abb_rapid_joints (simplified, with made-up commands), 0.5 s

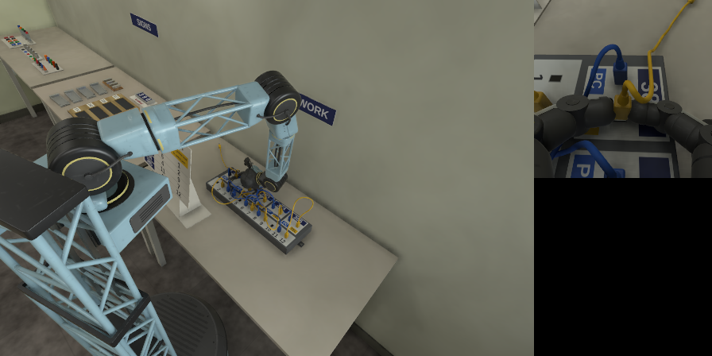R joints 36 81 12 92 -117 -51 108, 667 -42 57, 24 82 -51, 95 -32 -7, 8, tips 0 -18 157, 30 94 176, 0 13 159, -30 95 177. Torso joints 769. Base. Camera -250 -558 1050, 68 26 -69, 41 -91 6
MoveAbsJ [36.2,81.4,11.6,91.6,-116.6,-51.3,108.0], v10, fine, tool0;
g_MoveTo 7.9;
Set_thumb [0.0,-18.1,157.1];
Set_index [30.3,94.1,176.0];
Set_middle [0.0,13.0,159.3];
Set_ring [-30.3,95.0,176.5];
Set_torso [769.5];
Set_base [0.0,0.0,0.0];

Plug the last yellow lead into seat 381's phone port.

MoveAbsJ [37.1,81.0,12.0,92.5,-116.2,-52.3,107.2], v20, fine, tool0;
g_MoveTo 17.4;
Set_thumb [0.0,-22.4,158.5];
Set_index [30.3,117.2,162.6];
Set_middle [0.0,20.2,160.5];
Set_ring [-30.3,123.7,158.2];
